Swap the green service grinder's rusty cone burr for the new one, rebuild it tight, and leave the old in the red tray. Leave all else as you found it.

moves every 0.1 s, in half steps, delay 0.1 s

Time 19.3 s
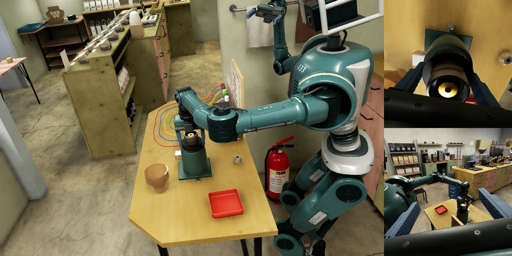C531 R563571578448506415416479550110e600642622 L478669500500600501599500515083e507609430

L498500501500396500500
L498500501500396500500
L498500501500394500500
L498500501500394500500
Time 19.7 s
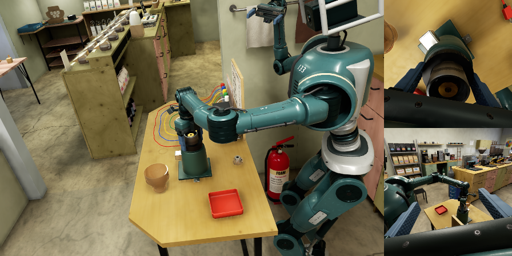C531 R564571578448506415416479550110e600642622 L478669500500600501567500574083e507609430

L498500501500396500500
L498500501500396500500e499494504
L498500501500396500500
L498500501500394500500
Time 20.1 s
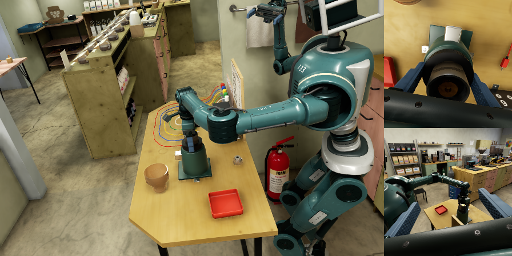C531 R564571578448506415416479550110e600642622 L478669500500600501485499599083e507609430

L498500501500394500500
L498500501500396500500
L498500501500396500500
L498500501500398500500e499494504
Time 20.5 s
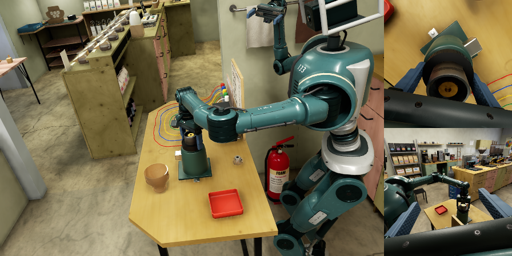C531 R564571578448506415416479550110e600642622 L478669500500600500426500567083e507609431

L498500501500410500500
L498500501500430500500
L500500500500460500500
hold
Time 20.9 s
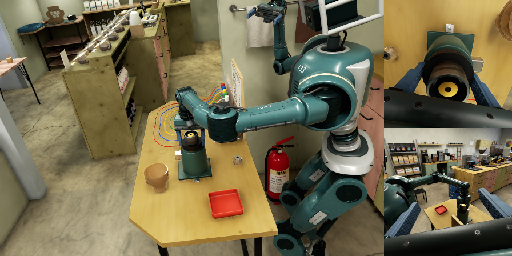C531 R564571578448506415416479550110e600642622 L478669500500600500400500504083e507608431

hold
hold
L500500500500500500510
hold
